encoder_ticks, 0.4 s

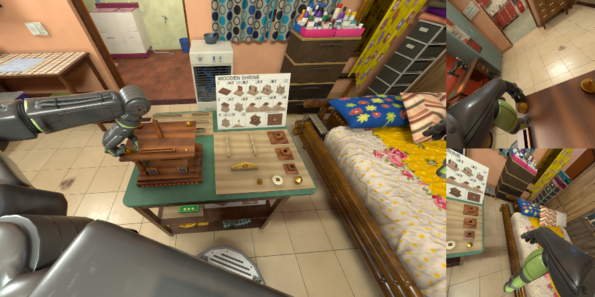R joints 103 73 -68 124 -101 100 -119, 410 -320 1182, 0 0 -100, 96 -26 0, 96, tips 15 -12 123, 21 106 124, 4 106 125, -13 107 122, -28 104 102. L joints 105 77 -114 114 77 -115 161, 327 463 980, 1 1 -100, 59 -81 0, 38, tips 15 -20 124, 24 -73 125, 7 -73 125, -10 -40 66, -21 -39 60. Torso joints 453. Base. Head 18 50. Camera 95 24 1418, 61 20 -77, 31 -95 0
3222,2876,1271,3454,893,3191,695,96,15,-12,123,21,106,124,4,106,125,-13,107,122,-28,104,102,3243,2924,750,3346,2926,740,3882,38,15,-20,124,24,-73,125,7,-73,125,-10,-40,66,-21,-39,60,453,0,0,2048,2253,2618

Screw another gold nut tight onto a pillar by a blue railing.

3225,2874,1273,3451,896,3194,693,96,15,-12,123,21,106,124,4,106,125,-13,107,122,-28,104,102,3272,2905,721,3305,2985,732,3942,38,16,-20,124,24,-73,125,7,-74,125,-10,-40,66,-21,-39,59,451,0,0,2048,2253,2617
